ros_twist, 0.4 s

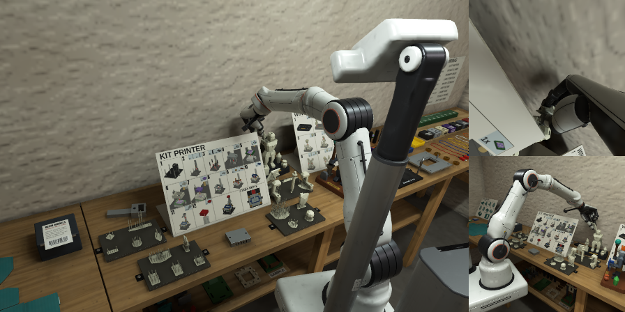R 823 64 206, 26 -47 -84, 92 38 7, 0, tips 21 57 176, 33 75 178, 9 76 177, -14 62 79, -31 60 72. Base. Camera -433 507 853, 83 -22 -51, -22 -97 6

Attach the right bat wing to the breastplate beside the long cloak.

twist: {linear: {x: -0.009, y: 0.004, z: -0.002}, angular: {x: 0.00, y: 0.00, z: 0.00}}
gripper: {position: 0.000}
thumb: {thumb_x: 0.000, thumb_y: 0.000, thumb_z: 0.000}
index: {index_x: 0.000, index_y: 0.000, index_z: 0.000}
middle: {middle_x: 0.000, middle_y: 0.000, middle_z: 0.000}
ring: {ring_x: 0.000, ring_y: 0.000, ring_z: 0.000}
little: {little_x: 0.000, little_y: 0.000, little_z: 0.000}
cmd_vel: {linear: {x: 0.000, y: 0.000}, angular: {z: 0.000}}
